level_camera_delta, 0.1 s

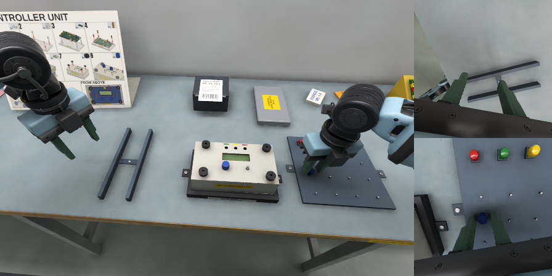R 278 460 283, 0 100 0, 100 0 9, 29. L -294 374 296, 0 100 -1, 54 1 84, 55. Base. Head 4 50. Camera 1291, 0 77 64, 100 0 0

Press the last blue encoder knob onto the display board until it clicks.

R500503500500500500500 L500500500500500500500 B500500500
